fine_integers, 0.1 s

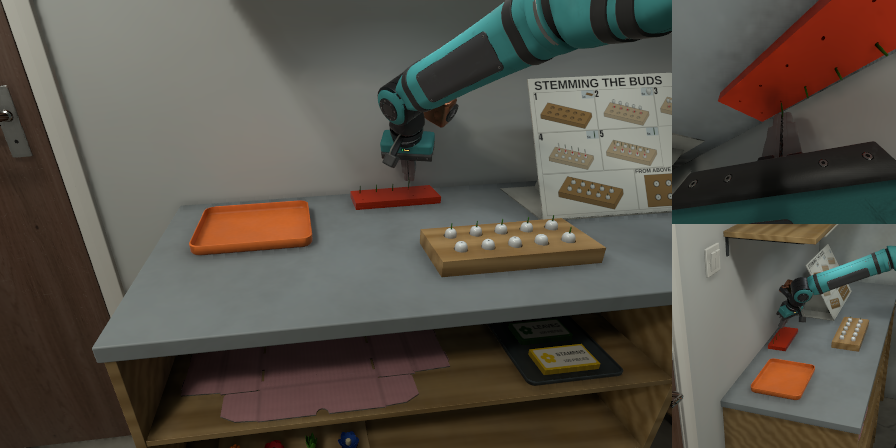R 864 -122 845, 36 -35 -87, 69 72 0, 1. Camera 107 411 1155, 82 -37 -43, -42 -91 -3
86365,-12192,84463,9813,24528,-2639,128

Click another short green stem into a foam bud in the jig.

84557,-12365,87301,9806,24516,-2634,28
